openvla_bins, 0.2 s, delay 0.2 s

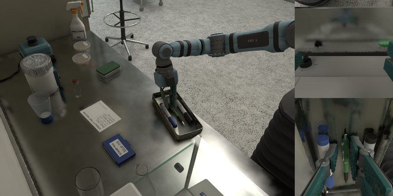R 94 22 978, 17 86 48, 92 -31 23, 19. L 576 340 408, -1 74 67, 61 54 -58, 120. Camera 698, 1 -74 -67

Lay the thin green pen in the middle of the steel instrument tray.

128 123 124 128 128 128 55 128 128 128 128 128 128 255
